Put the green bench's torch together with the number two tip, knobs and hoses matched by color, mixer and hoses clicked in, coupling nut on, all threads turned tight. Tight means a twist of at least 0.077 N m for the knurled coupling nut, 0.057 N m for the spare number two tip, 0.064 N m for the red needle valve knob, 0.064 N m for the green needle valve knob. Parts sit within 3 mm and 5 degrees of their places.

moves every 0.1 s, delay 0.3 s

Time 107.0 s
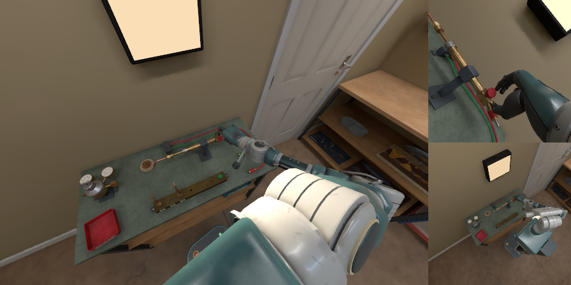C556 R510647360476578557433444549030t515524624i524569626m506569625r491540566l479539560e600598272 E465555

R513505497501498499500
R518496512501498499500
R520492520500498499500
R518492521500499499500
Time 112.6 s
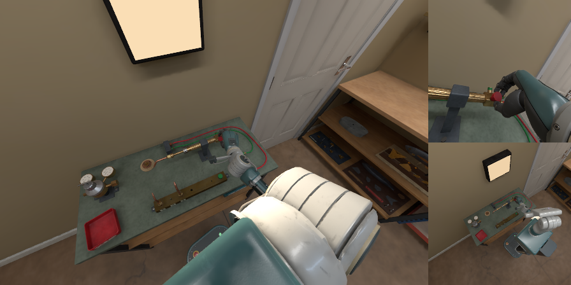C555 R508649357474578557505443582015t512531623i524562625m506561624r491541557l479541552e573626246 E465555

R500500499498509506500
Rt511518494
hold
Rt513518494
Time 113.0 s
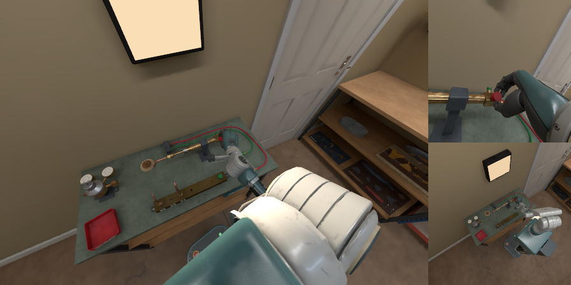C556 R508649357474578557515445582015t512531623i524562625m506561624r490543556l478542551e568628243 E465555

R500499500
hold
Ri497488496m500497499
hold
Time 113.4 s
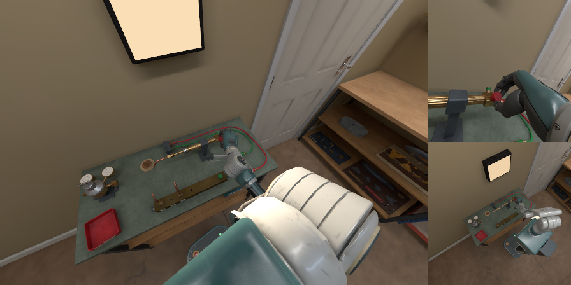C555 R508649357474578557519446582015t512532623i525563625m506560624r490543556l478542550e566629242 E465555

R498498499500499500500t509514496i497491497m500499500
R500494495501496498500t503505499i499497499m500499500
R501489492502493495500t500499500i500501500m500501500
R502484489503491494500i501501500
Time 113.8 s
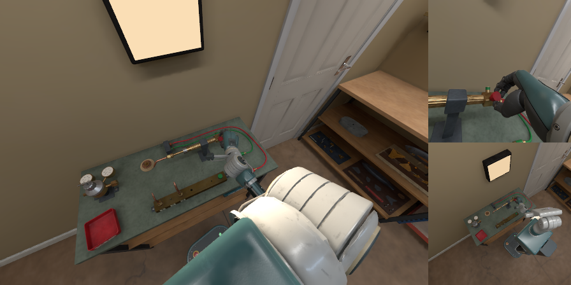C555 R508649357475578557518446582014t514531624i524563625m506558623r490543556l478542550e566629242 E465555

R502485488503491494500t499499500i501502500m500502500
R502492492502495496500t500495500i500505500m500507501r500498502l500499502
Rt501493500i500507500m500510501r500499504l500499503
Rt501494500i499506500m500509501r500497505l501498506
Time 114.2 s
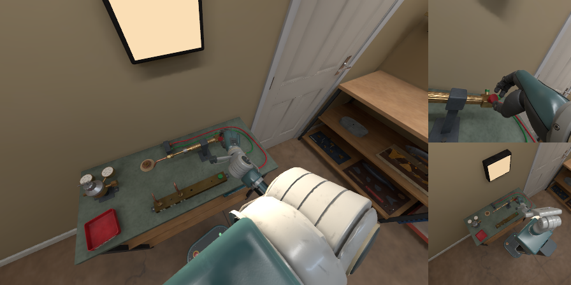C556 R509645354474578557508443582016t514530624i524564625m506559624r490543556l478542550e574625243 E465555

Rm501506501r500499506l501499503
hold
Rr500500504l500500502
Rt500498500i500501500m500502500
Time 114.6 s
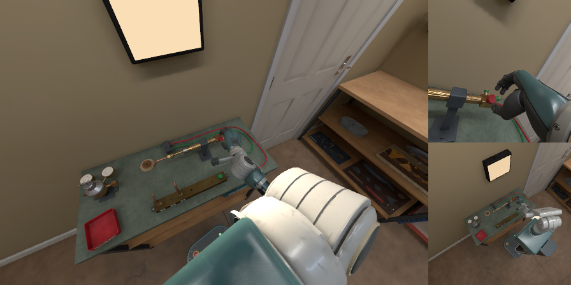C556 R510643353474578557502442581030t515524624i524571625m506568625r490541559l478541554e577623243 E465555

R499501496498499499500r500500502
R498503491497498498500r500500502l500500502
R497505484494496496500m500501500
R497507478492495494500e523484509
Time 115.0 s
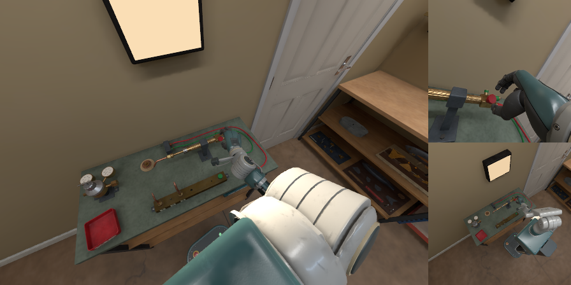C556 R510643353474578557502442581034t515523624i524572625m507571625r490540564l478540557e577623243 E465555

R497509472490493493500
R495510468488493492500l501499501
R495511467487492491500
R494512467487492491500
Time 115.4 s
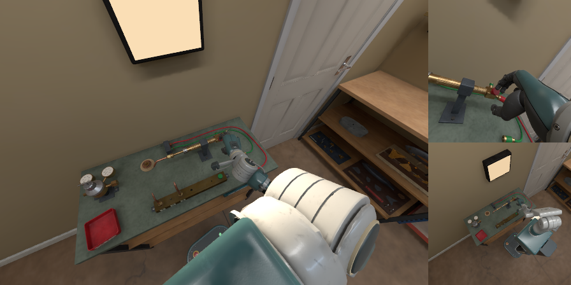C556 R509646345477585547493450586036t515521624i524573625m506573625r490540566l478540559e583619245 E465555

R495513469487492491500
R496516472487492491500
R496519476487492492500
R496522481488493492500
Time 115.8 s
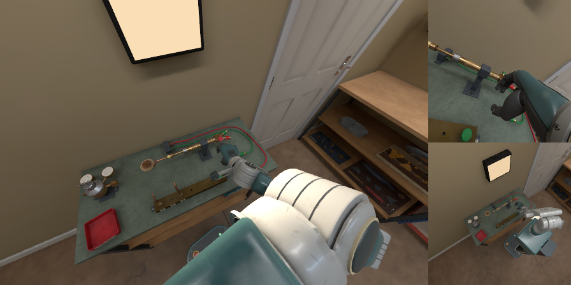C556 R508651330484595528478469592036t515521624i524573625m506573625r490540566l479539560e592612250 E465555

R497523486489494492500
R498521490490494493500
R498516493493496495500
R499509496496497497500
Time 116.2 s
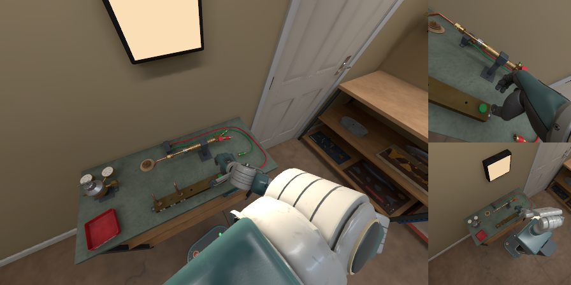C556 R507660320494599509465489593036t515521624i524573625m506573625r490540566l479539560e594609257 E465555

R499504497
R499501499499500500500
hold
hold
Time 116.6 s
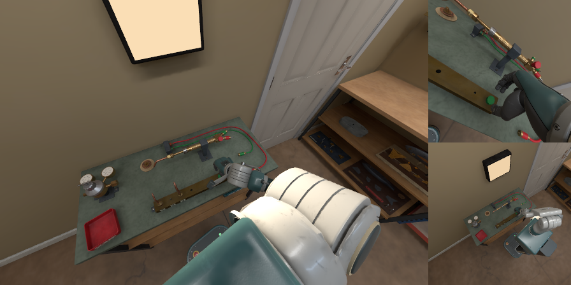C556 R507666317500600500459500591036t515521624i524573625m506573625r490540566l479539560e594609263 E465555

hold
R500510499e501499500
R501520499t500502501i500497500m500497500
R500521499t500504501i500495500m500495500
R499516499i500495500m500495500
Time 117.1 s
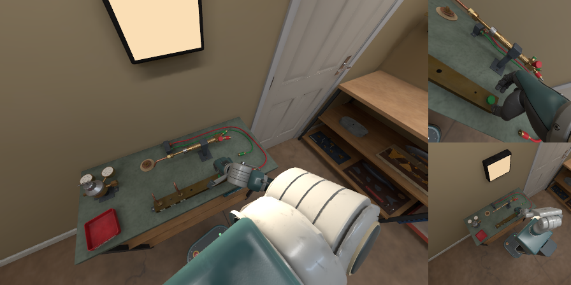C556 R506666317500600499459501591036t515521624i524573625m506573625r490540566l479539560e594609263 E465555

R499511500t500505500i500495500m500495500
R500508500t500506500i500495500m500495500
Rt500506500i500495500m500495500
R499501499t500505500i500495500m500495500
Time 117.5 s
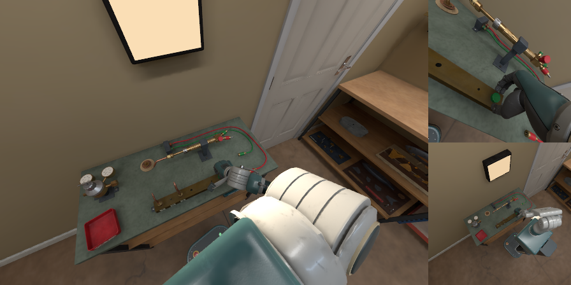C556 R507674317500600499459501591029t515524625i524568625m506569625r490540566l479539560e592611261 E465555

Rt500506500i500500499m500499500
Rt501506498i499498499m500498499r500500499
Rt501511496i499495498m500495497r500500497l500500498
Rt502514495i499492498m499492497
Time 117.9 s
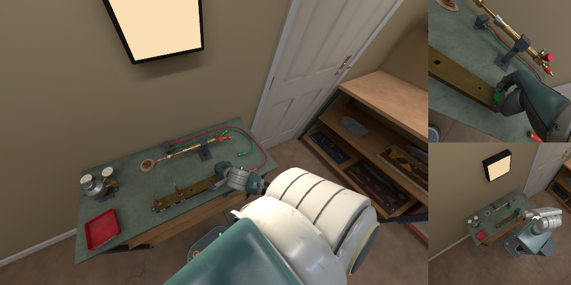C556 R507676317500600499459501591019t515529625i524564626m506564626r490540566l479539560e592612261 E465555

Rr500500497l501500497
Rt501513496r500500497l501501497
Rr500500497
Rr500500497l500500498
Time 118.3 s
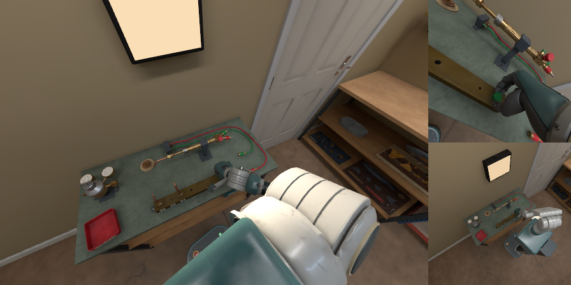C556 R507676317500600499459501591017t515531624i524564625m506564625r490540564l479539558e592612261 E465555

Rr500500497l500500498
hold
Rr500501497l500501498
R499496499
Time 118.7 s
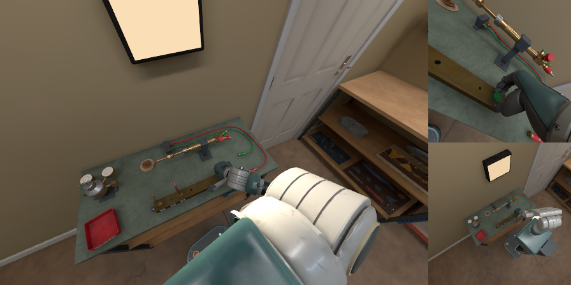C556 R507676317500600499459501591017t515532624i524563625m506563625r490540561l479540555e592612261 E465555

R499491500
R499482504498499499500r499501499l500501498
R499473509496497499500
R498464518494495499500
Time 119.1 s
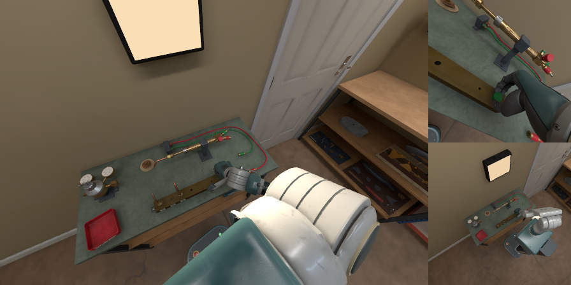C556 R507675317499600499459501591017t515532624i524563625m506563625r491541558l479540553e592611261 E465555

R497458524491493499500r500501499
R496455529489492498500
R496456532488491498500
R495461536487491498500
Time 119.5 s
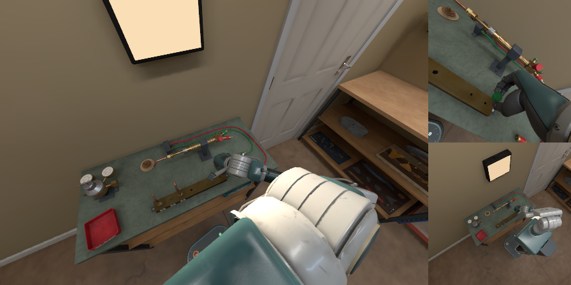C555 R506663323501600492455508589017t515531624i524563625m506563625r490542557l478541551e594607271 E465555

R494468540487491498500
R493477546487491498500
R492485550487491499500
R490490552488492499500
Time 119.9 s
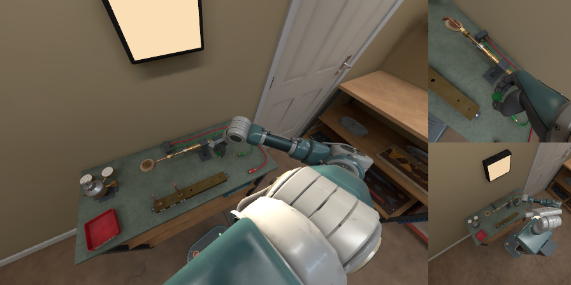C556 R505645336506596475444525579017t515531624i524563625m506563625r490542556l478541551e593595294 E465555

R490493552488492499500
R492497547488491499500
R494503539489491499500
R496508529490492498500
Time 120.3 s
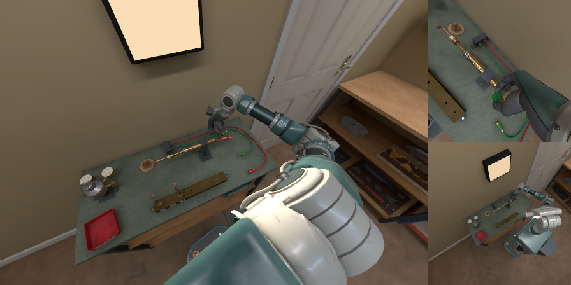C556 R502640358514590457435540564017t515531624i524563625m506563625r490542556l478541551e579596310 E465555

R497511520491493498500t500513496r500501500
R498510511494495499500
R500507505497497499500
R501503502499498499500
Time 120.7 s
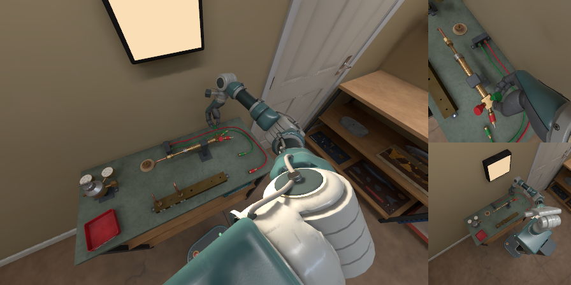C556 R500641373522580444428552547017t515531624i524563625m506563625r490542556l478541551e558596322 E465555

hold
hold
hold
hold
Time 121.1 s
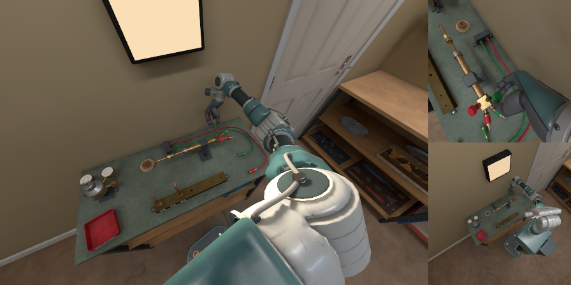C556 R500644376525577441427555540017t514532624i524563625m506563625r490543556l478541551e550594326 E465555

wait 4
R500498497
hold
R500499497
hold
hold
R499501495
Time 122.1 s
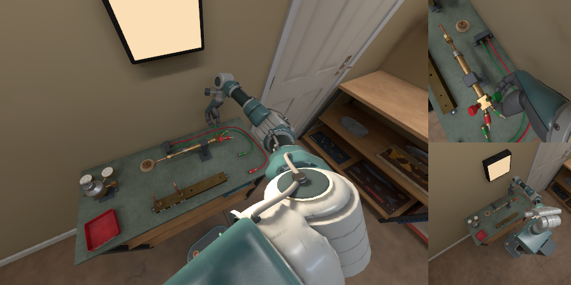C556 R500643375525577442427555541017t514532624i524563625m506563625r490543556l478541551e550594325 E465555

R498503491501500500500
R498502492
hold
hold
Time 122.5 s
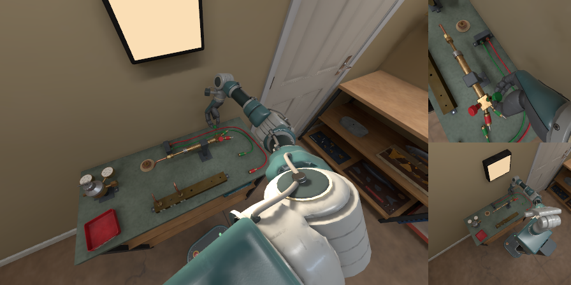C556 R500644375525577442427555541017t514532624i524563625m506563625r490543556l478541551e551595325 E465555

hold
hold
hold
hold
R500500499
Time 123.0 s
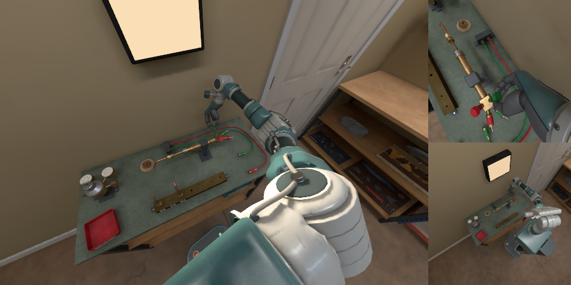C556 R499645373525578442427555541017t514532624i524563625m506563625r490543556l478541551e552596324 E465555

R500501499501499500500
R500501498
R501502496
R502503496
R502503495
R501503495
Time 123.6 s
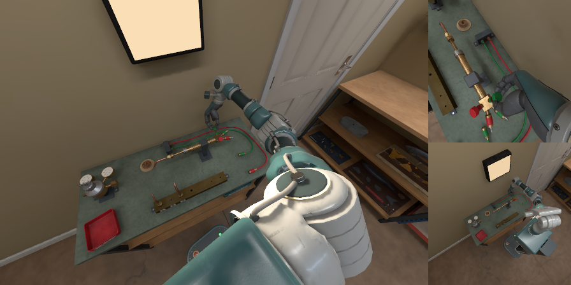C556 R499645373526578443427554541017t514532624i524563625m506563625r490543556l478541551e552596324 E465555

R501504495501503498500
R501502496505518487500
R501501497509530477500
R500501497508523483500
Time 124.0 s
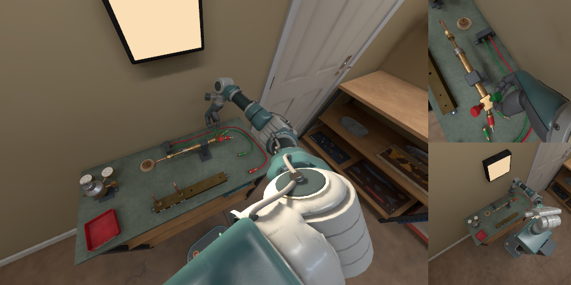C556 R500647372526578443427554541017t514532624i524563625m506563625r490543556l478541551e553597323 E465555

R500501498504509493500
R501501498
hold
hold
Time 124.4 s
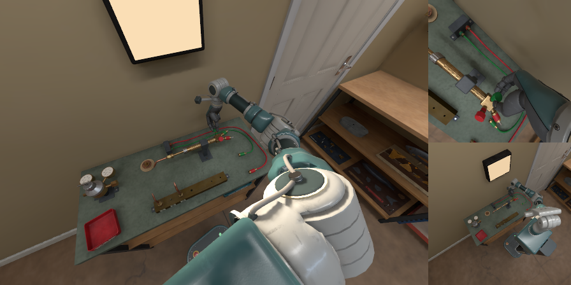C556 R500647372526578443455562565017t514531624i524563625m506563625r490543556l478541551e555597323 E465555

R495502499499500500500t500507498i499496499m500497498
R489503499499499501500t499500500i500500501m500499500
R486503498t501500500i500502500m500502500
R487501495500498501500t502501500i501504501m500503501
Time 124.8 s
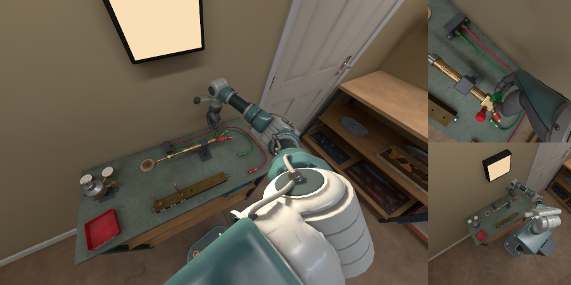C556 R500647372526578443457562566017t514531624i524563625m506563625r490543556l478541551e555597323 E465555

R493494488500498501500t502502499i500504499m500504500
R500489483500498501500t500500499i500504500m500504500
R512491493500498501500t500497500i500504500m500505500r500499502l500500502
R522498506499499501500r500498506l500499503
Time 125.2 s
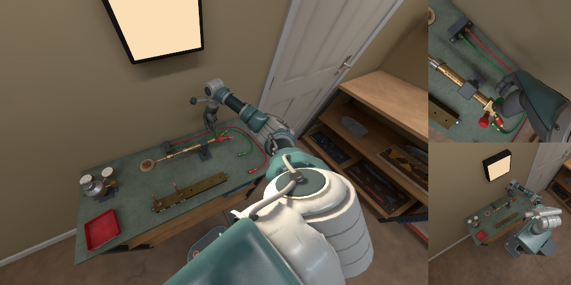C556 R495648371526578443455562564022t514527625i524564625m506564625r490543556l478541551e552598323 E465555

R527502514499499501500t501497500i500502500r500499505l501498506
R525504515499499501500m500495499r500499503l500499504
R510507512500499500500t501499500r500500502
R490509506500498501500i499496500r500500502l500500502
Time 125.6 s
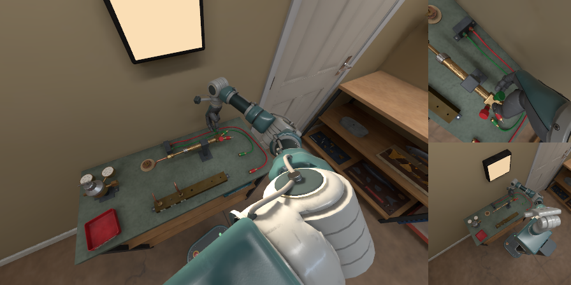C556 R501645370526578443452562563031t514525624i524570625m506574626r490541560l478541553e557597322 E465555

R474505494i500499500r500500502
R470498483500498501500r500500502
R481490478r500500502l500500502
R497487480499499501500i500501500
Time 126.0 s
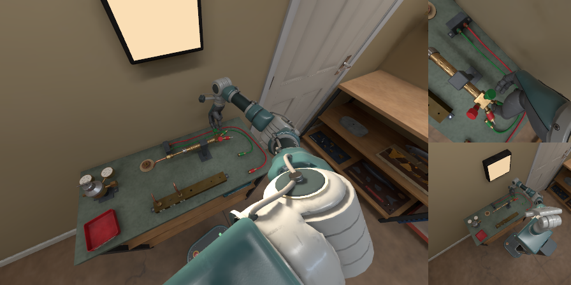C556 R502649375526578443450562561030t515524624i524569625m506569625r490541563l478540557e554596323 E465555

R513492494499499501500r500499501
R522499509r500499501l501500501
R525504516499498501500
R523505516m499494499
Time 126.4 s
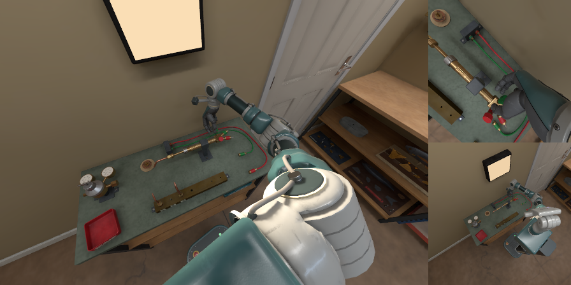C556 R497645367526578443448561560030t515524624i524569625m506569625r490541565l478539559e555598322 E465555

R508507511500499500500
R489508505500499501500i499496500
R475504493500498501500i500499500m500501500
R472497482500498501500m500501500
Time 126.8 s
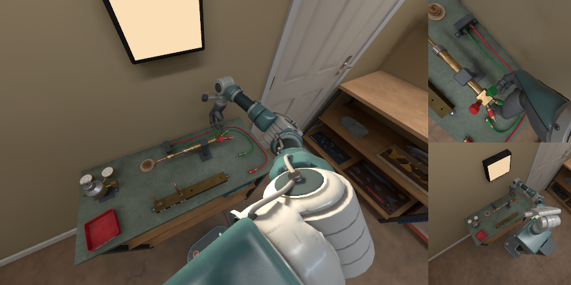C556 R505647374526578443446561558031t515524624i524571625m506569625r490540566l479539560e557596322 E465555

R483489477500498501500
R498487479
R513493494500499501500
R521500510499499501500
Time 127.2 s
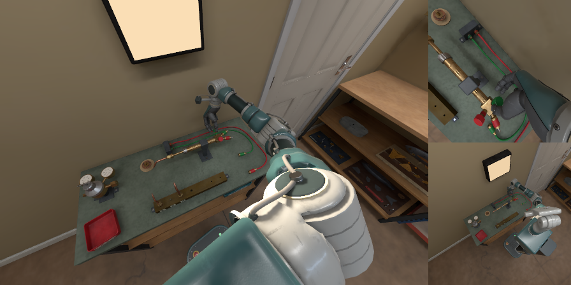C556 R496648370526578443443560556032t514523624i524569625m506570625r490540566l479539560e552598323 E465555

R524505518499499501500
R523506517499499501500m500494499
R508507512500498500500
R489508504500498500500i499496500m500499500
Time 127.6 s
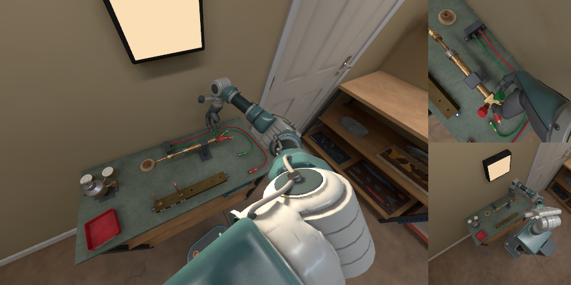C556 R501646371526578443441560554033t515524624i524570626m506574626r490540566l479539560e556598322 E465555

R474503491500498501500i499499500
R472495480
R485488476500499501500
R500487480500499501500
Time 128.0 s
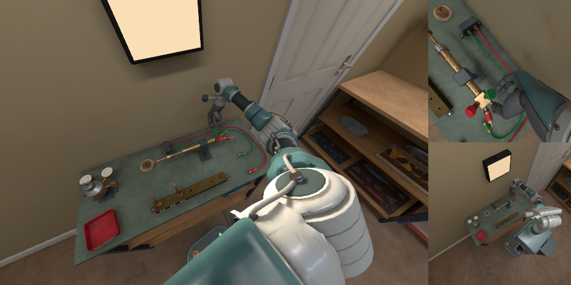C556 R501649374527577443439560552030t515524624i524569626m506569625r490540566l479539560e553597323 E465555

R513493496499499501500
R520501511499499501500
R523506519499498501500
R522507518
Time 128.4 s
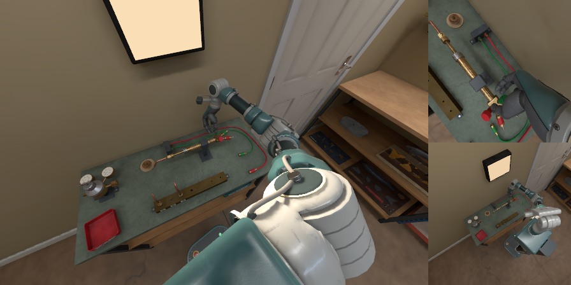C556 R498645367527578444437559551030t515524624i523569625m506569625r490540566l479539560e555599322 E465555

R507508512500499500500i500497499
R488508504500499501500i500497499
R474502490500498501500
R473493479500498501500
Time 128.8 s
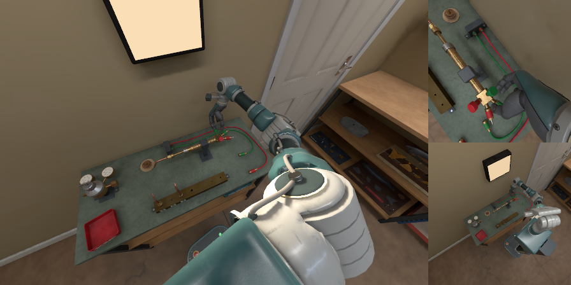C556 R505648374527577443435558549031t515524624i523570626m506569626r490540566l479539560e556597322 E465555

R487487475500498501500
R502486480
R514494497500499501500
R519503512499498501500
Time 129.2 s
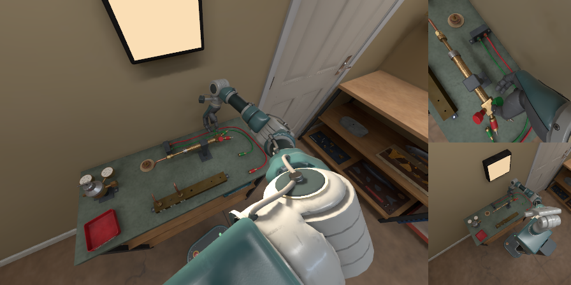C556 R496647370527578443433557547031t514523624i524569625m506569626r490540566l479539560e552598323 E465555

R521507520
R520508519499499501500
R506508513500499501500i499497500
R489507503
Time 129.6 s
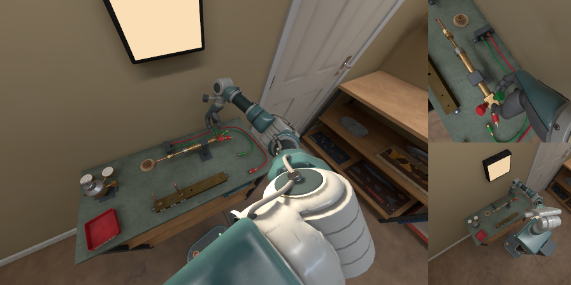C556 R502646371527578443431557545033t515524624i524570625m507573626r490540566l479539560e556598322 E465555

R484500492500498500500
R489493485500498501500
R497493487
hold
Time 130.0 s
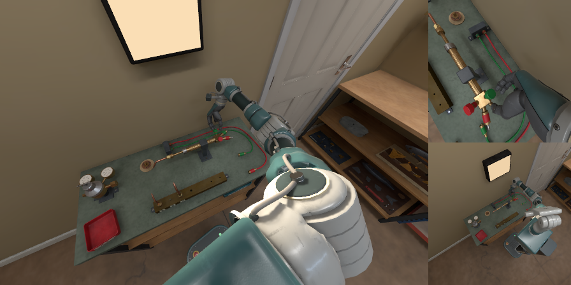C556 R501649375527578443430556543030t515524624i524569625m506569626r490540566l479539560e551597324 E465555

hold
hold
hold
R499499498
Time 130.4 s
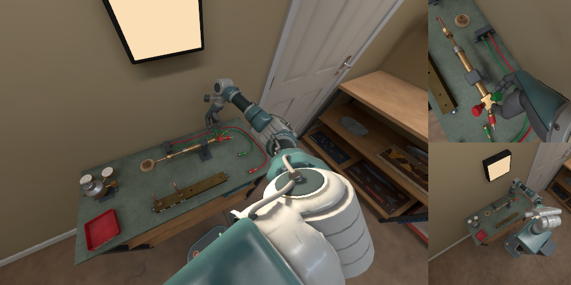C556 R500647371527578443429556542030t515524624i524569625m506569626r490540566l479539560e553598323 E465555

hold
hold
R500499498499498501500t500502500i500497500m500497500
R499499498499497502500t500505500i500495500m500495500
Ri500495500m500495500
